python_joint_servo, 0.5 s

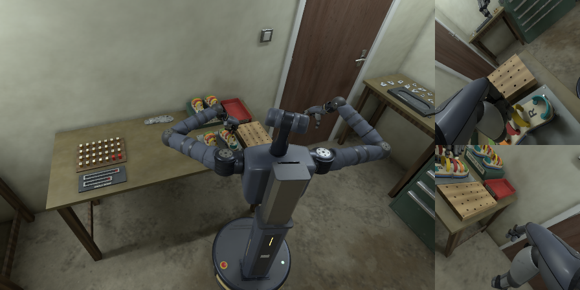R joints 84 83 -64 116 99 -71 -1, 458 -332 169, 1 0 -100, 82 57 1, 82, tips 15 -2 124, 24 95 125, 6 95 125, -10 41 66, -21 39 59. L joints 81 57 -77 114 99 -60 -19, 469 134 79, 2 -2 -100, -29 96 -2, 0, tips 21 -44 80, 18 -46 124, 6 -43 74, -10 -40 66, -22 -39 60. Torso joints 595. Base. Camera -714 337 1143, 71 -7 -70, -6 -100 4
right.servo_j([1.461, 1.448, -1.113, 2.022, 1.723, -1.242, -0.020])
right.gripper.move(0.082)
right.move_thumb(0.015, -0.002, 0.124)
right.move_index(0.024, 0.095, 0.125)
right.move_middle(0.006, 0.095, 0.125)
right.move_ring(-0.010, 0.041, 0.066)
right.move_little(-0.021, 0.039, 0.059)
left.servo_j([1.414, 0.987, -1.348, 1.985, 1.729, -1.048, -0.336])
left.gripper.move(0.000)
left.move_thumb(0.021, -0.044, 0.080)
left.move_index(0.018, -0.046, 0.124)
left.move_middle(0.006, -0.043, 0.074)
left.move_ring(-0.010, -0.040, 0.066)
left.move_little(-0.022, -0.039, 0.060)
torso.move(0.595)
base.move(0.000, 0.000, 0.000)

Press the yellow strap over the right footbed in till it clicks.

right.servo_j([1.464, 1.444, -1.111, 2.019, 1.723, -1.248, -0.017])
right.move_index(0.023, 0.095, 0.125)
right.move_middle(0.006, 0.096, 0.125)
right.move_ring(-0.010, 0.040, 0.066)
left.servo_j([1.427, 0.988, -1.342, 1.983, 1.743, -1.085, -0.333])
left.move_index(0.017, -0.051, 0.126)
left.move_middle(0.007, -0.044, 0.075)
left.move_little(-0.022, -0.038, 0.060)
torso.move(0.594)
